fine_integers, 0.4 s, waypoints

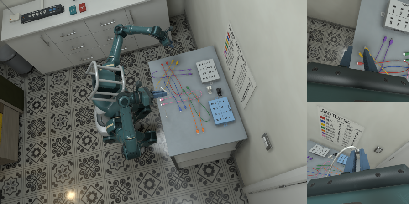R 386 -229 597, 95 6 -32, 23 -81 54, 11. L 526 356 174, 44 -1 -90, 0 -100 1, 29. Base. Camera 401 -760 1699, -6 41 -91, 97 -20 -16
38574,-22900,59669,21939,7660,16089,1084,52635,35558,17373,30514,-4,7143,2923,0,0,0

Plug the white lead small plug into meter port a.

38580,-22913,59665,21944,7656,16089,35,52634,35555,17372,30514,-5,7143,2923,0,0,0
